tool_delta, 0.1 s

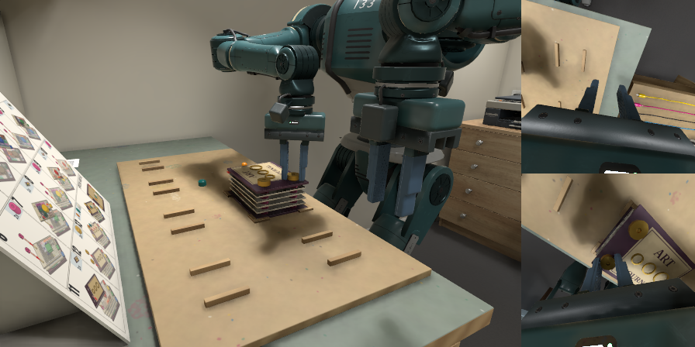R 65 208 606, 0 100 0, -98 0 21, 23. L 156 154 356, 0 100 0, 44 0 -90, 34. Base. Camera 1097, 0 32 95, 100 1 0

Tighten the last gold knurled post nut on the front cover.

R501501500500500555491 L500500500500500500500 B500500500
